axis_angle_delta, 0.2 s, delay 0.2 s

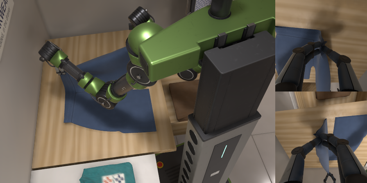R 487 104 436, 3 -1 -100, -96 27 -3, 0, tips 0 -10 146, 12 5 146, -12 8 146. L 574 521 329, 3 -1 -100, 96 -27 4, 0, tips 0 9 145, 12 -7 147, -12 -8 147. Base. Camera -553 487 1453, 58 -20 -79, -38 -92 -5

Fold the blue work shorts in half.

right position: 1.4 -2.1 0.0; rotation: 0.02 0.02 -1.00 1.2; thumb: 0.0 2.5 -1.5; index: 0.0 -2.0 -1.0; middle: 0.0 -2.0 -1.0
left position: 2.2 -2.2 0.0; rotation: 0.20 -0.15 -0.97 1.3; thumb: 0.0 -2.5 -1.5; index: 0.0 2.0 -1.0; middle: 0.0 2.0 -1.0
base: -1.0 0.9 0.9
